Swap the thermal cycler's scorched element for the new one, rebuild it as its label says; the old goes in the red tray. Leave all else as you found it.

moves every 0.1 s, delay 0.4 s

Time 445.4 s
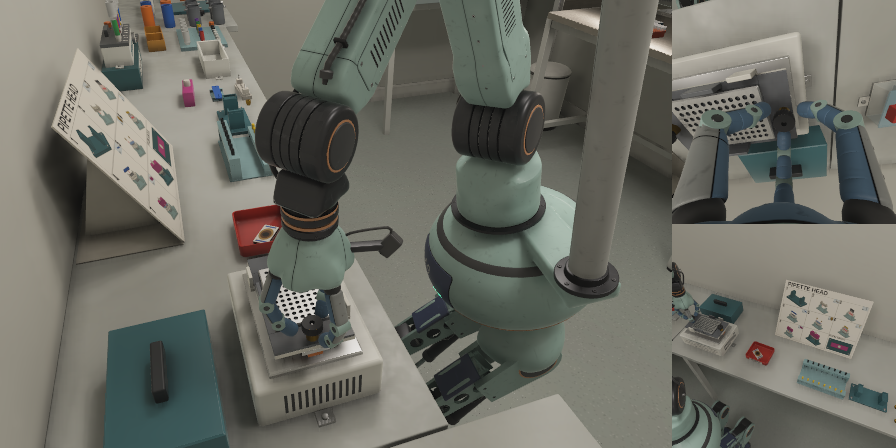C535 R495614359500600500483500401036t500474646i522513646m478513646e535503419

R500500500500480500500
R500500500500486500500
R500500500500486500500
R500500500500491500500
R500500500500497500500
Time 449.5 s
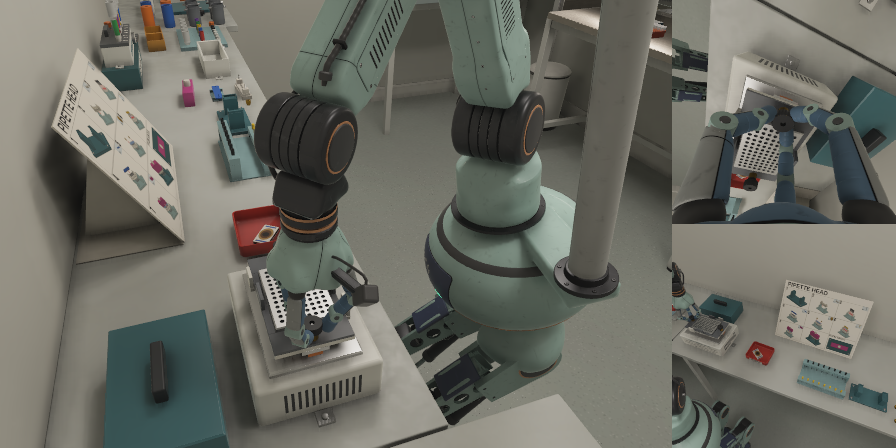C535 R495615358499600500402499482019t500482645i514509645m486511646e535503419

Rt500496500i503502500m496501500
Rt500496499i502502499
Rt500498500
Ri502501500m498501500
Rt500498501i503501501m497500500
Ri504501501m497499501
Rt500497501i503501501m497499501
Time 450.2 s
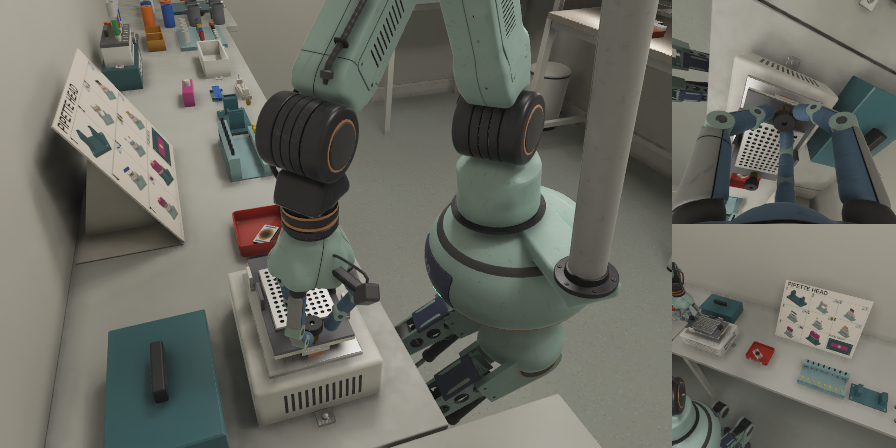C535 R495614359499600500402499482028t500478645i518511645m482514646e536503419

hold
hold
R500493500m499500500
R500485501
R499481505500497500500
R496480510500492500500
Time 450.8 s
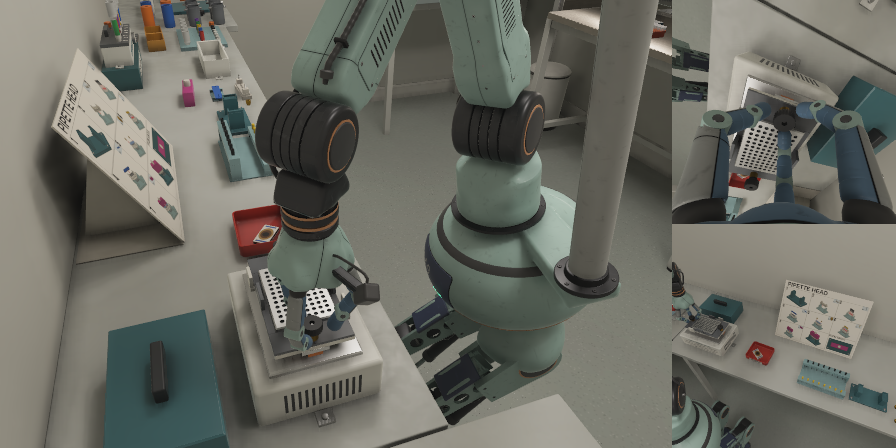C535 R495614359499600500402499482035t500474646i522512646m478513647e536503419

R492484522500484500500
R489490533500475500500
R487496539501471499500
R486499540501470500500
R486500540501470500500
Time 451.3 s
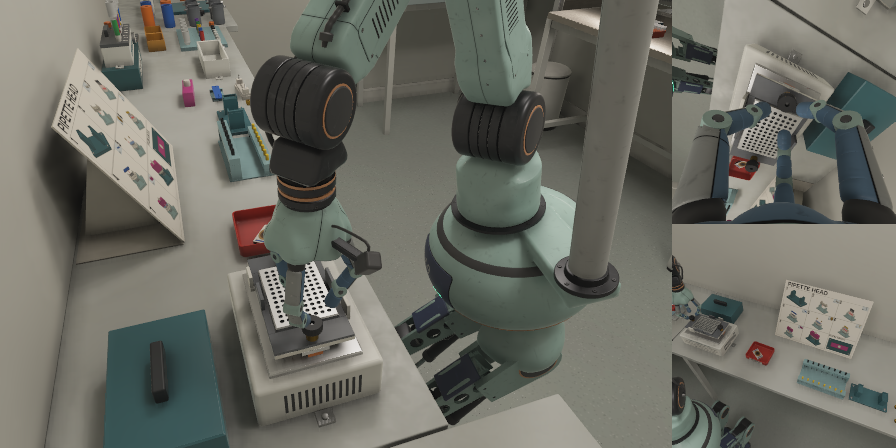C535 R493605364499600500405499469035t500474646i522512646m478513647e539500425

R487501540501469500500
R487504539501469500500
R488507536501472500500
R491513525501480500500
R495519514501489501500
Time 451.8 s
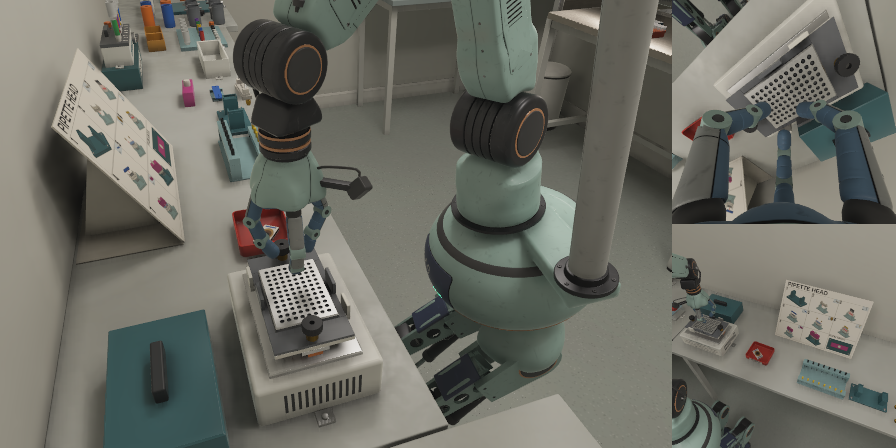C535 R486604385500600499436499423035t500474646i522512646m478513647e543497434

R498520506501495501500
R499517501
R500510500500500500500
hold
R500500500
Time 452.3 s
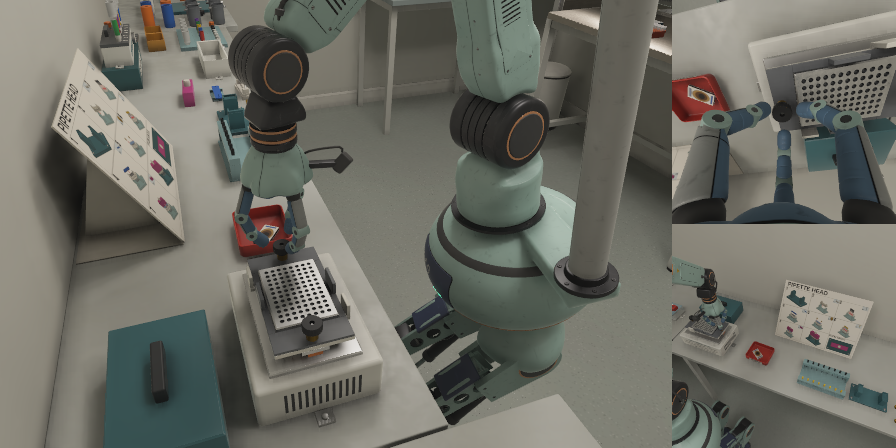C535 R482611397500600500463500407035t500474646i522512646m478513647e543497436

hold
Rt500505500i496498500m505497500
R500500499
R500500499500501500500t500505500i496498500
Rt500505500i496498500m505497500
R500500500500501500500t500500499i496498500
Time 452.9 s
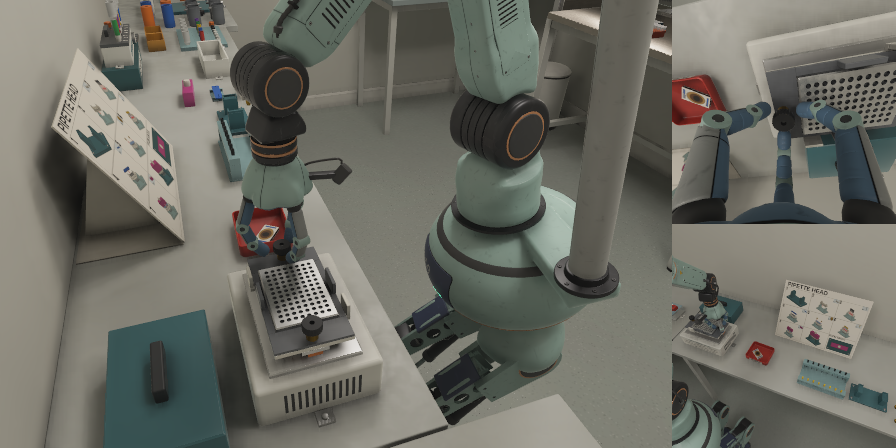C535 R482614397500600500464500407033t500475647i521512647m479513647e540498434

R500500500500502500500t500504498i495497498m505497497
Rt500513494i486492492m515491491
R500500500500501500500t500520490i478487485m523486484
R500499500500502500500t500521489i477486484m524485483
R500499500500506500500
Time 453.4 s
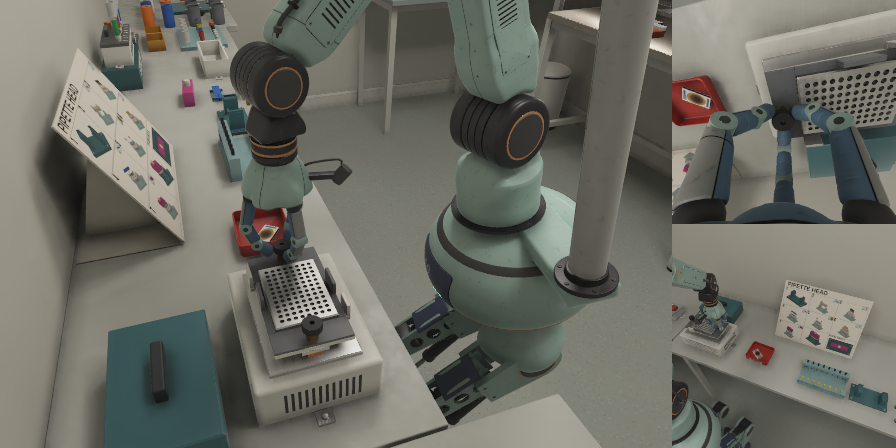C535 R482614397500600500462500407024t500479647i516510647m483510647e540498434

R500499500500511500500
R500499500500516500500i478487485
R500499500500518500500
R501499500499520500500
R501499500499521500500i476490485m520483485
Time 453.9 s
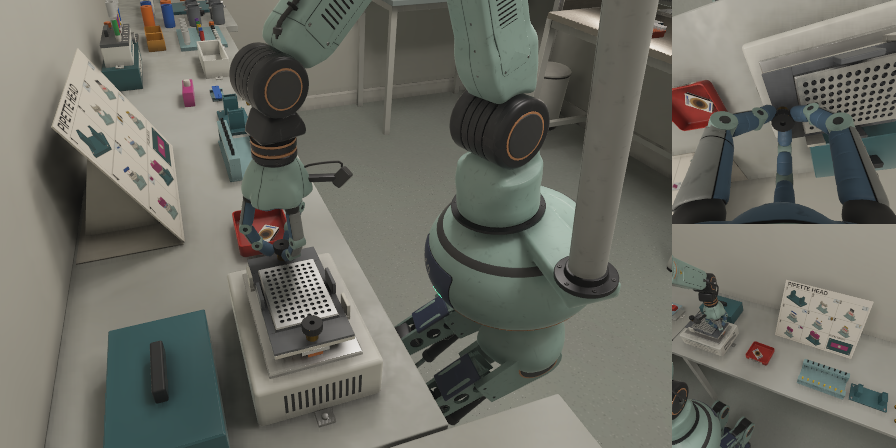C535 R482615397500600500453500412019t500481646i515508645m486510646e540498434

R501499499500514500500i475492485m519481485
hold
Ri474494485m518478485
hold
R500499499500501500500i474495485m517477484
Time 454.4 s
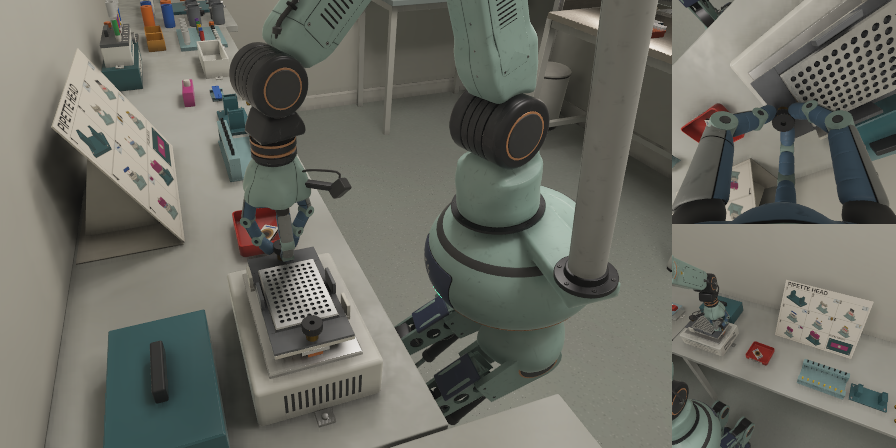C535 R482615397500600500427500432019t500482645i517505645m488512645e540498434

R500499499500507500500
R500499500500513500500
R500499500499516500500i474496486m517476484
R500499501499515500500i475498487m517474484
R500499501500510500500
Ri475500487m516472483
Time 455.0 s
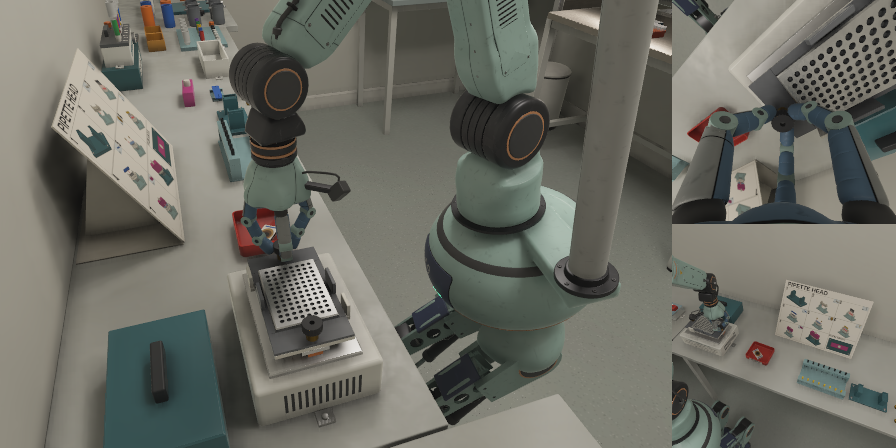C535 R482615397500600500422500437019t500482646i515504645m487512645e540498434

hold
Ri475501487m516471483
Rt500515493i481498491m515479487
Rt500505498i493500498m505493497
Rt500499500i501500500m499500500
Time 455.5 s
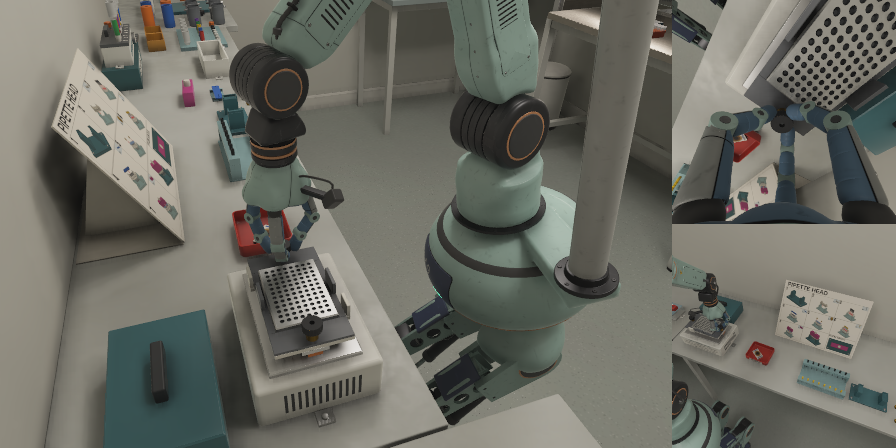C535 R482615397500600500412500452018t500482645i515503644m487513646e540498434

R500499501t500497500i502502500m497501500
Rt500495500i503503500m495501500
Rt500494500i505507500m492500500
Rt500496501i505508501m493499501
Ri503506501
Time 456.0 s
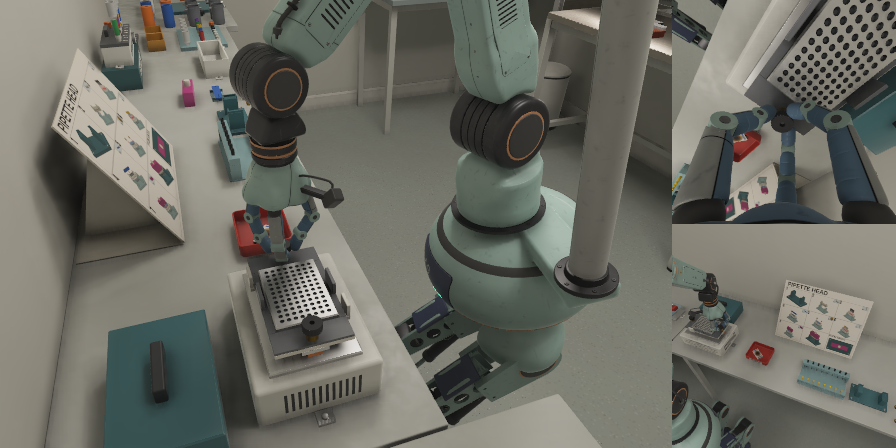C535 R482615397500600500412500452022t500480646i517503645m487515646e540498434

hold
Rm499499500
hold
hold
R500492500t500495500i505503501m495502500
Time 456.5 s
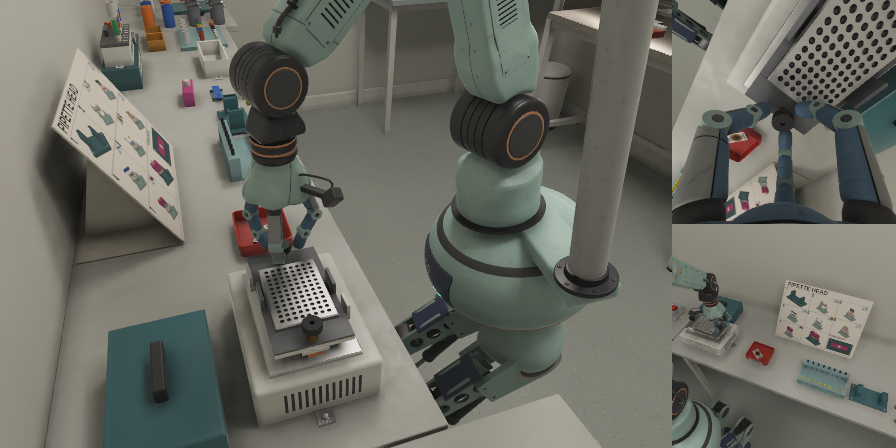C535 R482614397500600500412500452035t500474647i522512646m478514647e540498434

R499484499
R497479496
R492478489500501500500
R483486477500503500500
R474495466500504500500
R470501460500504500500
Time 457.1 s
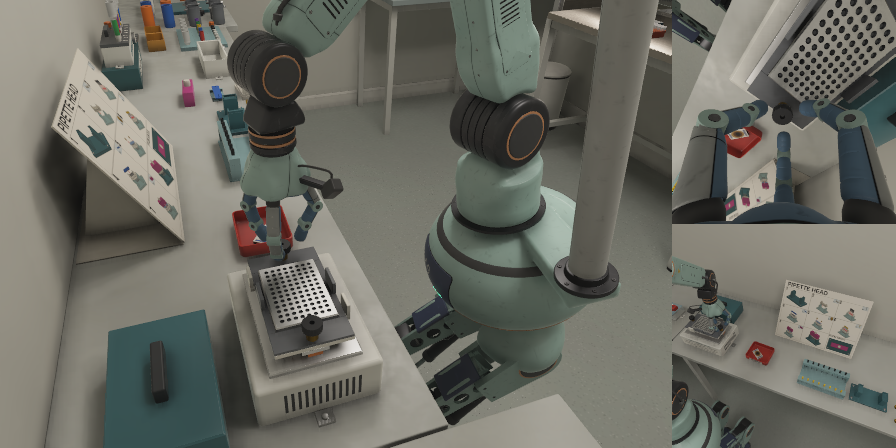C535 R481608396500600500412500452045t500469647i526515647m474515647e542497436

R469503459500504500500
R470505459500504501500
R470506460499504501500
R469509460499504501500
R469511461499505501500
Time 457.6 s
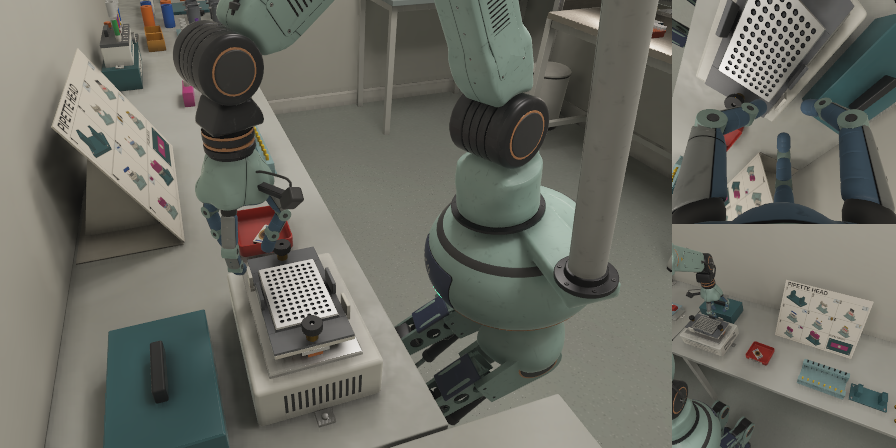C535 R470605381500600500410501457046t500469647i527515647m473515647e534501428

R471515462499504500500
R475518466500504500500
R483519477
R491516488499501501500
R496509496
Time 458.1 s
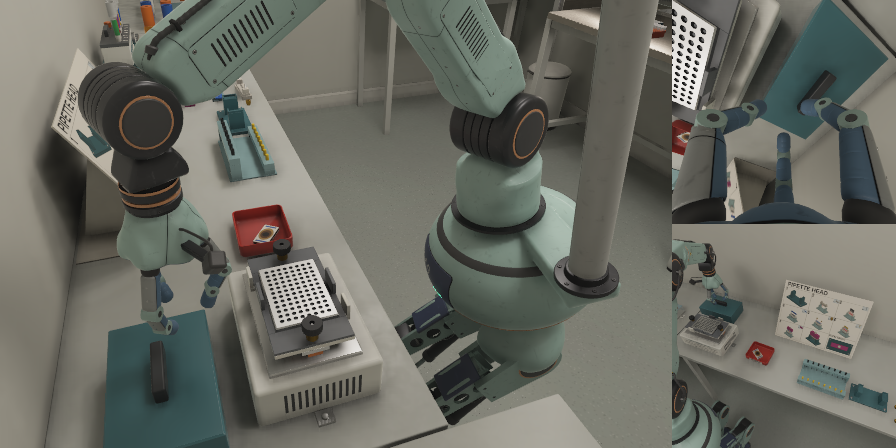C535 R452611357501600500406501466046t500469647i527515647m473515647e515518409

hold
R500500500
hold
hold
R500506500
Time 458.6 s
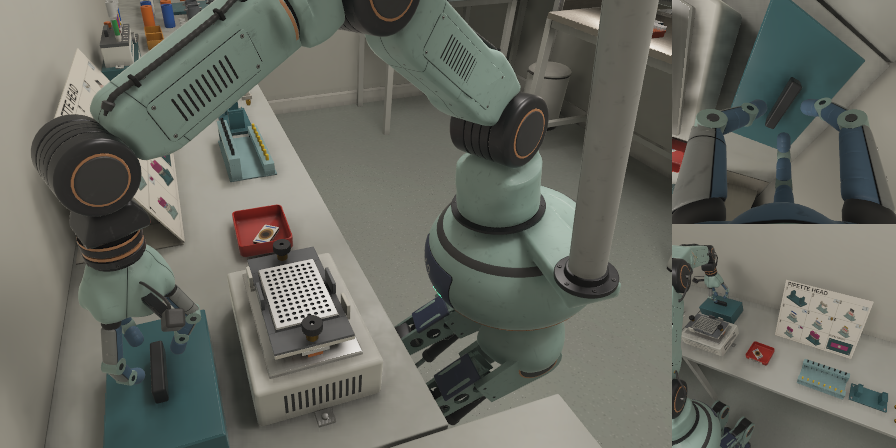C535 R446617350500600500405500468046t500469647i527515647m473515647e510526404

R500512500
R500516500
R500516500
R500513500
R500509501
hold
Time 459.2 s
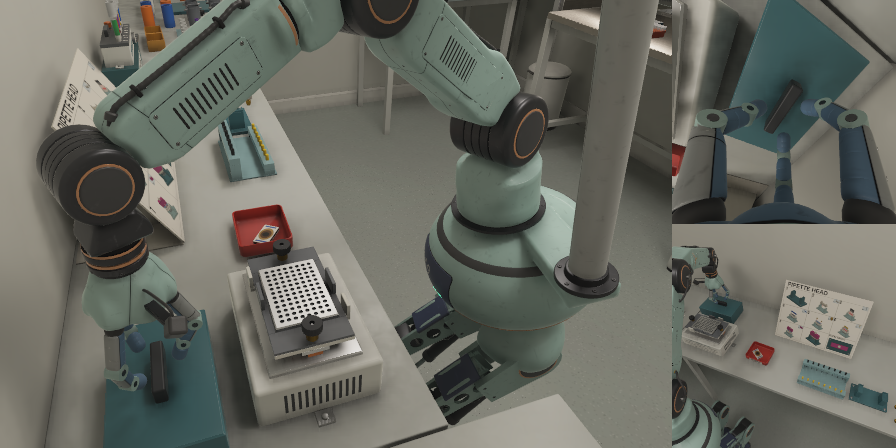C535 R447622350500600500405500468046t500469647i527515647m473515647e509527403

R499501500
hold
R500500500
Rt500506500i494497500m505497500
Rt500512500i489494500m511494500
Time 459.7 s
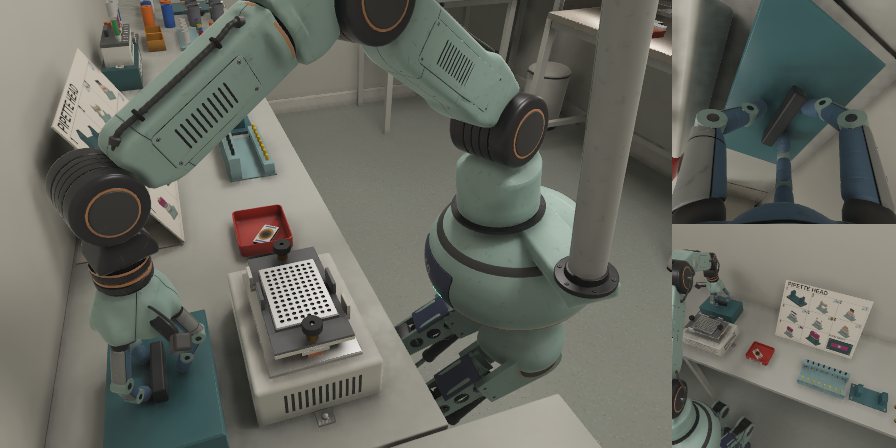C535 R446626350500600500405500468046t500469647i527515647m473515647e508529402

Rt500513500i489494500m511494500
Rt500513500i488493500m511494500
Rt500503498i495497497m505497497
Rt500516490i479487485m520488486
Rt500529479i467479468m533479470
Rt500535474i467477465m533478466
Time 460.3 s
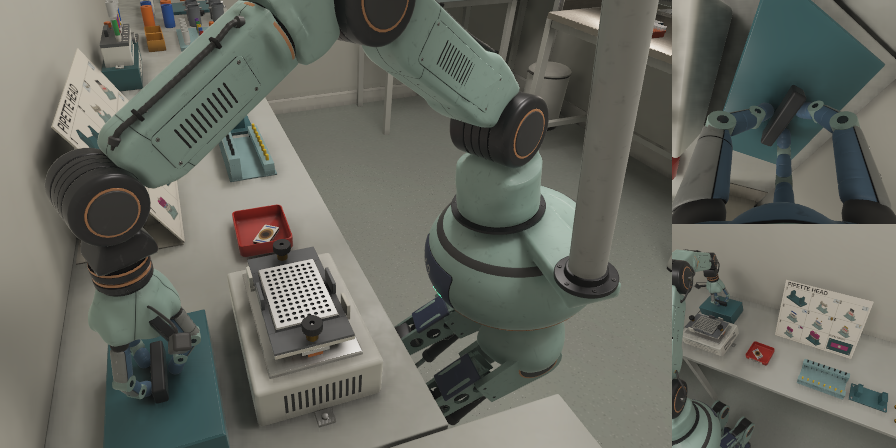C535 R446626350500600500405500468024t500481647i517510648m482510647e508529402

Rt500534474i475478473m525478474
Rt500535475i470477468m529478469
Rt500534476
Rm529477469
hold
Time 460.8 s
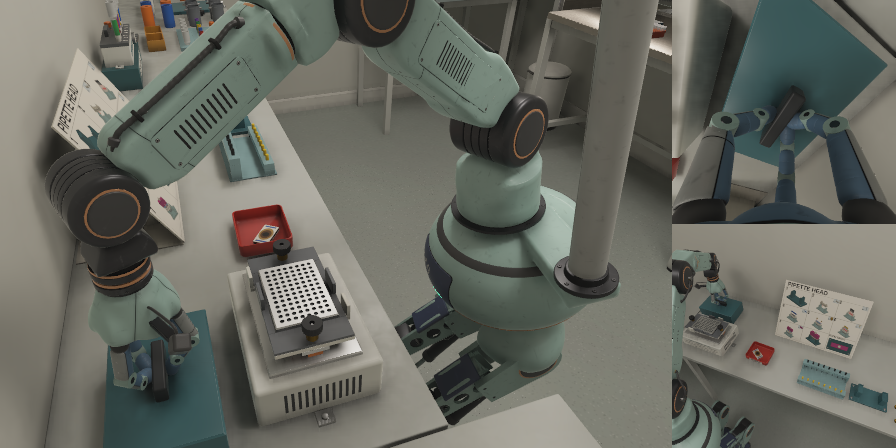C535 R446626350500600500405500468009t500483645i505509641m494509641e508529402

hold
hold
hold
R500498500
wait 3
R501491500
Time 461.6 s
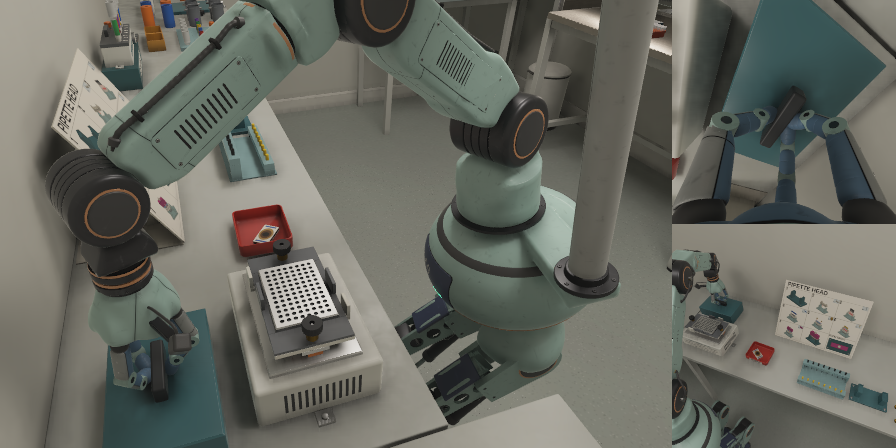C535 R446626350500600500405500468009t500483645i505509642m495509641e508529402

R502480501
R504466503
R508455505
R512450508
R515450510
R519454513
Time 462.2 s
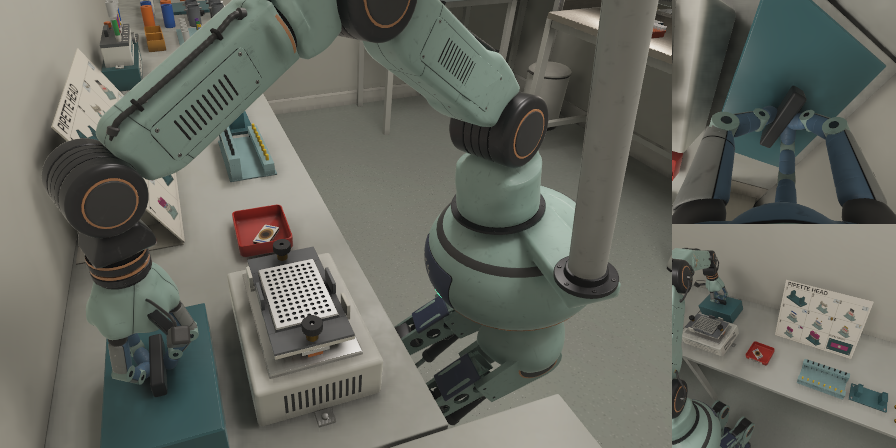C535 R447622350500600500405500468009t500483645i505509642m495509641e509527403

R525458516
R533469522
R540482526
R543491528
R543496528
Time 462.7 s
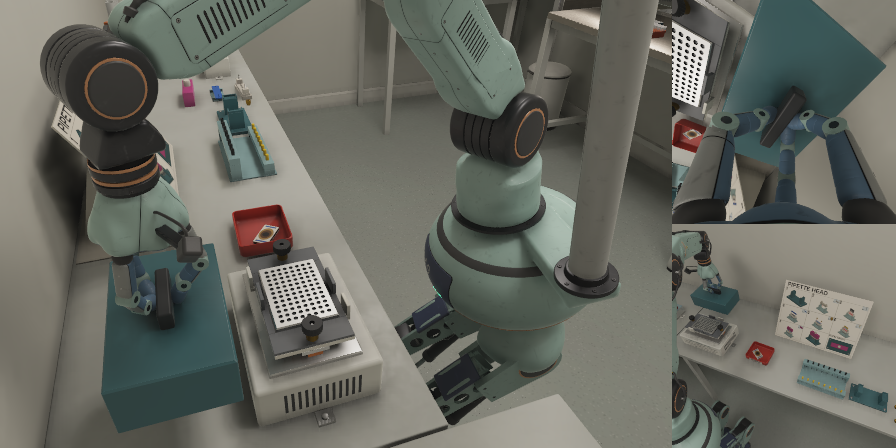C535 R455594356500600499405499468009t500483645i505509642m495509641e521512413

R543500529
R540504526
R528509518
R514512509
R505509503
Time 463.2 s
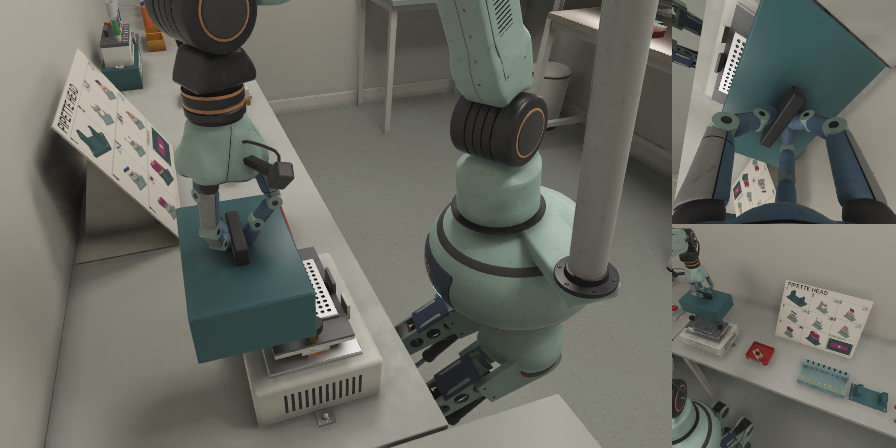C535 R477587370499600499405499468009t500483645i505509642m495509641e540499430

hold
hold
hold
R500499500
hold
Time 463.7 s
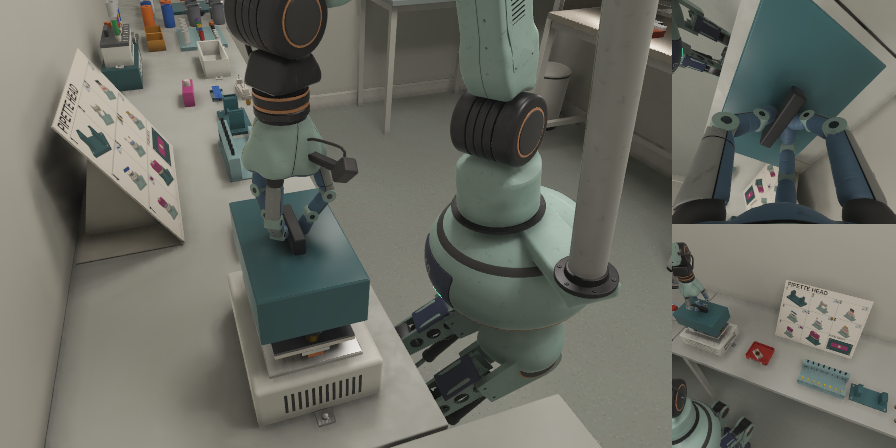C535 R488592377500600500405500468009t500483645i505509642m495509641e545497435

hold
R500505501500500501500
R500512502499500501500
R500518501
R500522500
R500524499
R500522500
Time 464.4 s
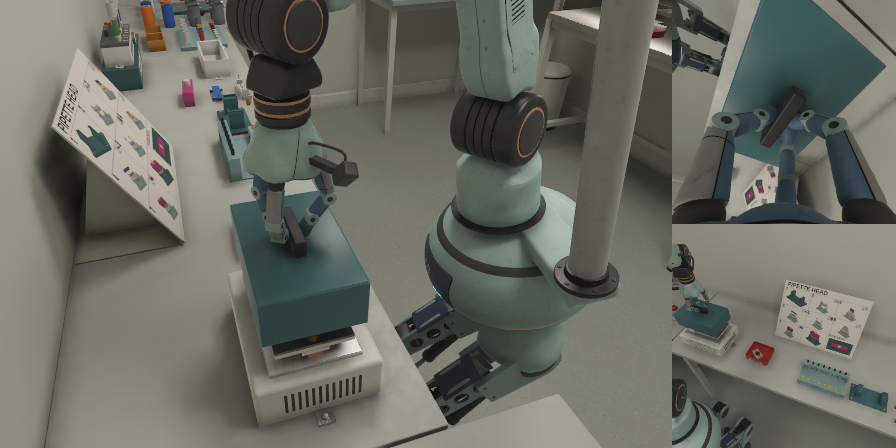C535 R488594377499600499405499468009t500483645i505509642m495509641e545497434

R500516500
R500511501
R500508500
R500508500
R500508500
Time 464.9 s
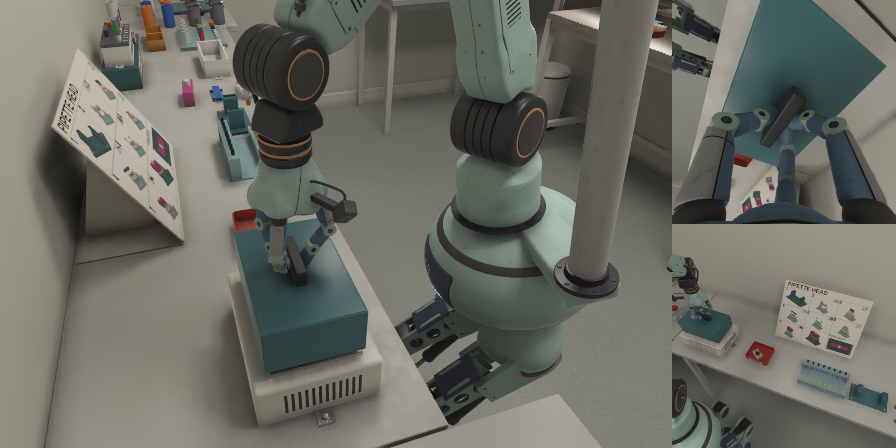C535 R488606377499600499405499468009t500483645i505509642m495509641e541498431

R500511500
R500514500
R500517500
R500520500
R500522500
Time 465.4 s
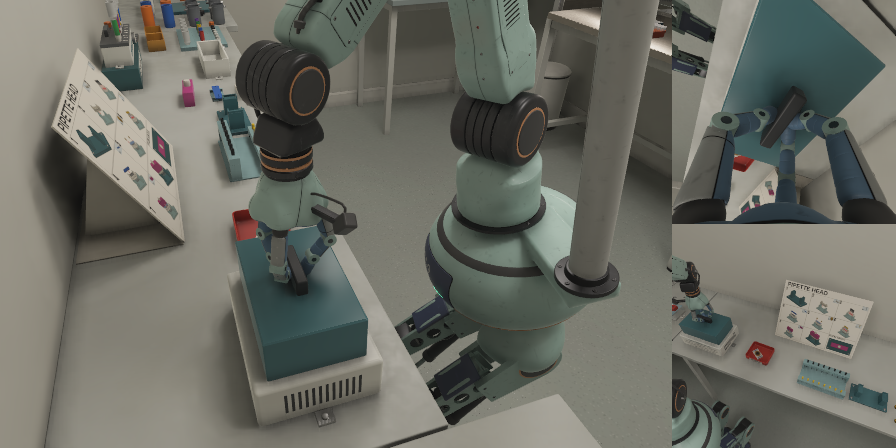C535 R488609377499600499405498468009t500484645i505509641m495509641e540499430

R499517500t500532478
R499511500m528476470
R499504500
R499499500
R500499500
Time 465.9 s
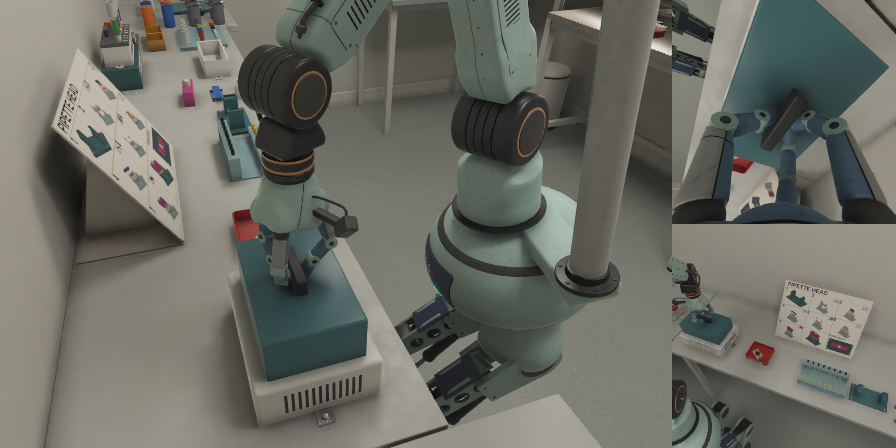C535 R488610378499600498405498468009t500485643i504510641m495510641e539499430

R500499500
hold
hold
hold
R500499500500500501500
hold
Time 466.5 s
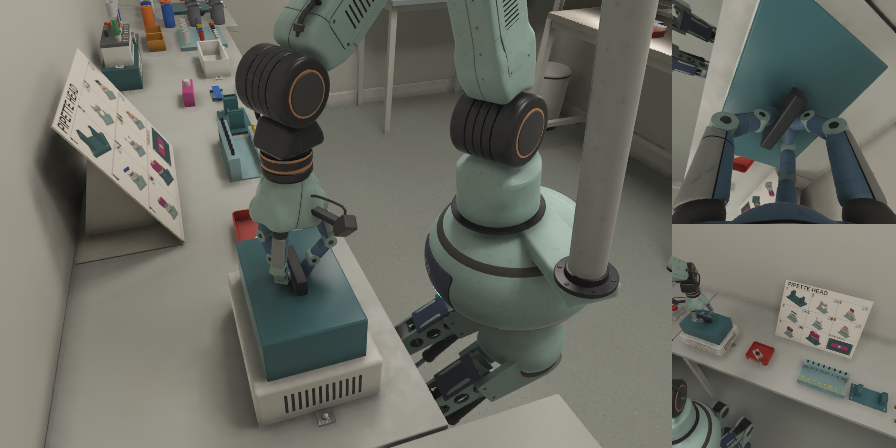C535 R488609378499600499405499468009t500484644i504510642m495510641e540499430

R500498500
R500497500
Ri471476467
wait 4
R500498500t500518491i483486486m517486487
Rt500501500i499500500m501500500
Rt500498500i502501500m499501500
Rt500497500i503502500m497502500
Rt500491500i511504501m490504501
Rt500488501i513504503m487504503
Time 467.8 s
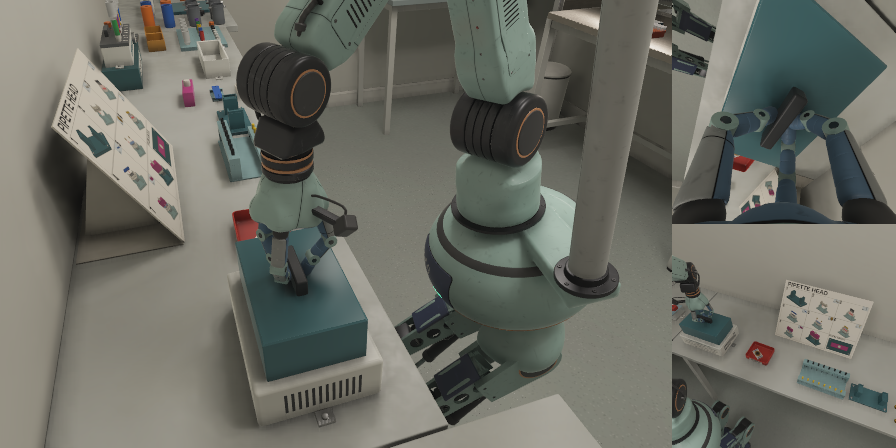C535 R488609377499600499405498468011t500483645i505510643m494510642e540499430

Rt500493501i514502503m487502503
Rt500498501m491501502
Rt500500501i506500501m494500502
hold
hold
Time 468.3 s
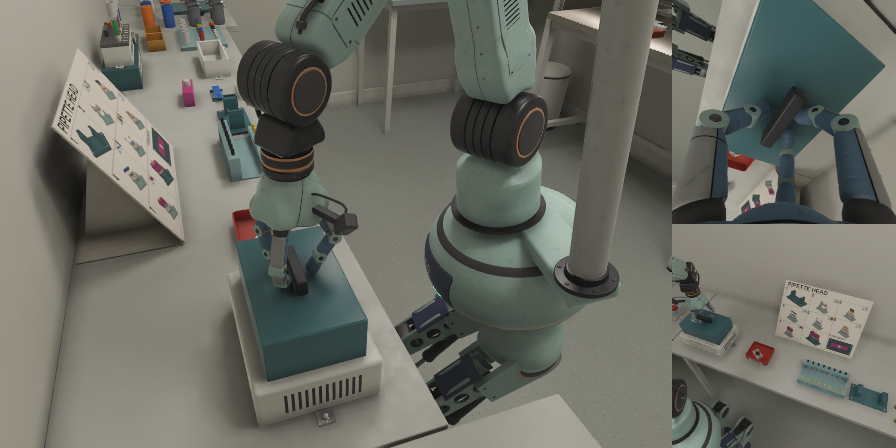C535 R488609377498600499405498468035t500471646i519515645m481514645e540498430

Rm499500500
hold
R500501500
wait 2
R500493500t500494500i506503500m495503500
R500485500t500481499i515508500m485508500
R500473500t500484500
R500464500t500491500
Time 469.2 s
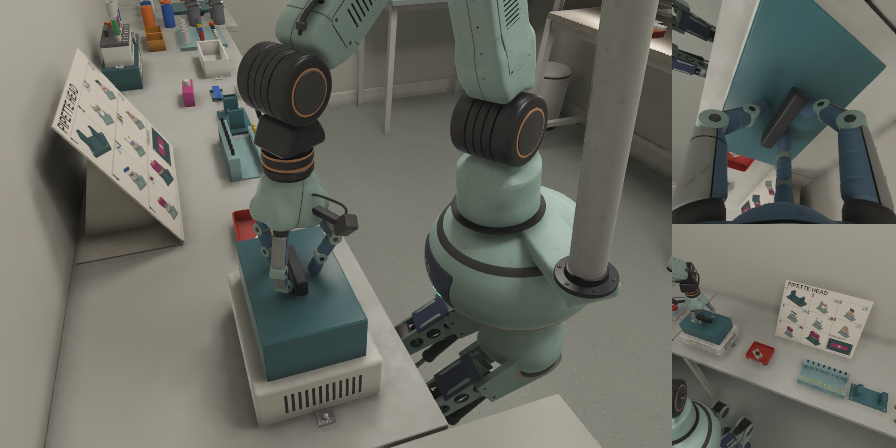C535 R488609377498600499405498468041t500471647i524514646m475515647e540499430

R501460501
R500461500
R500470500
R500481500
R500490500
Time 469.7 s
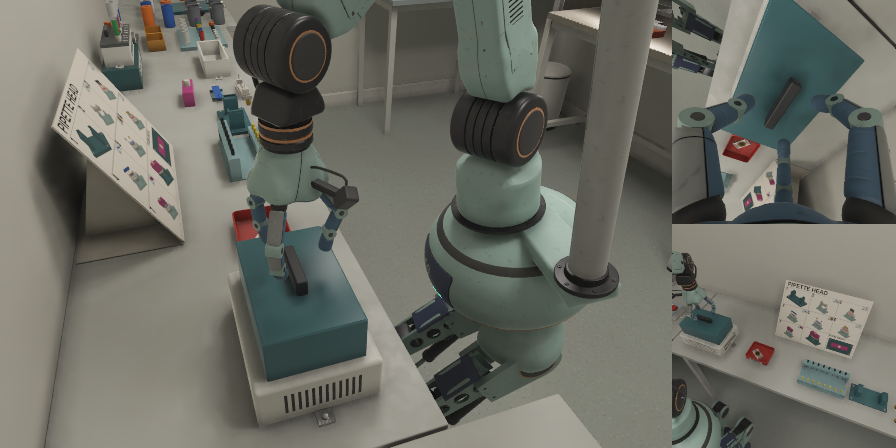C535 R488598377498600499405498468073t500455647i538522646m462522647e544497434

hold
hold
hold
hold
hold
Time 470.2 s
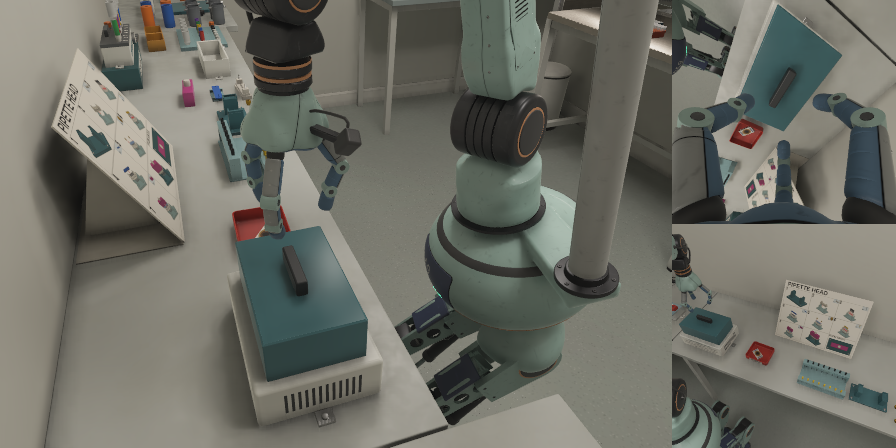C535 R488584378498600499405498468075t500454647i539522646m461522647e548496437

hold
hold
hold
hold
hold
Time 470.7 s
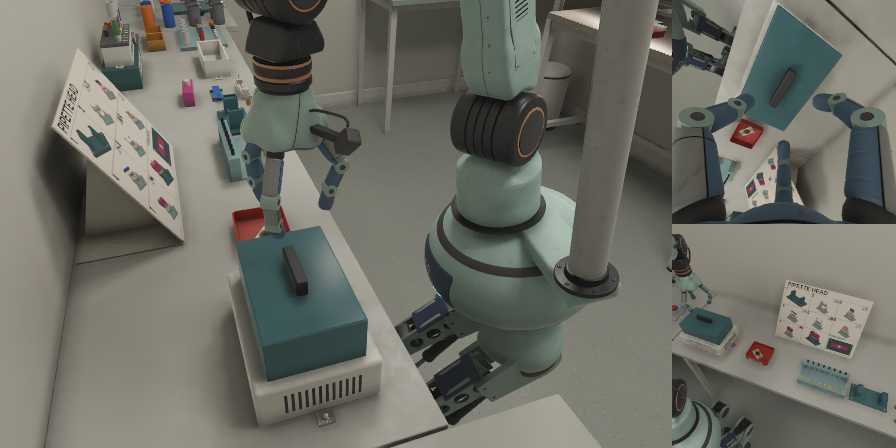C535 R488584378498600499405498468075t500454647i539522646m461522647e548496437

hold
hold
hold
hold
hold
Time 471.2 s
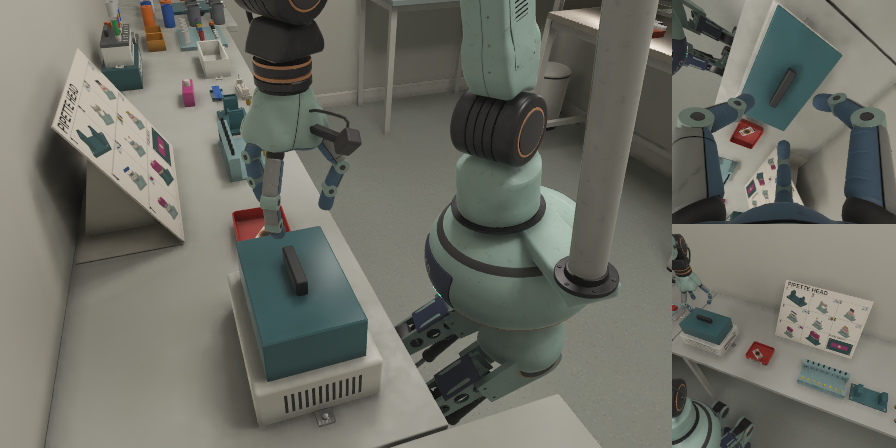C535 R488584378498600499405498468075t500454647i539522646m461522647e548496437

done
